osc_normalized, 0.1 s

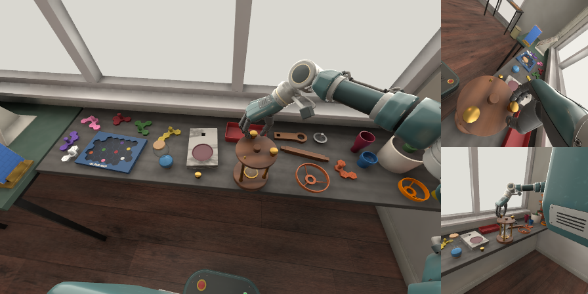R 551 -30 195, 0 0 -100, -20 98 0, 30, tips 14 24 124, 24 68 125, 5 69 126, -10 43 56, -22 42 51. Base. Camera 127 10 667, 59 11 -80, 18 -98 0

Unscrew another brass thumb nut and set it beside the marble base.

[0.000, 0.000, 0.000, 0.006, 0.002, -0.250, 0.37, 0.000, 0.000, 0.000, 0.000, 0.000, 0.000, 0.000, 0.000, 0.000, 0.000, 0.000, 0.000, 0.000, 0.000, 0.000, 0.000, 0.000, 0.000]
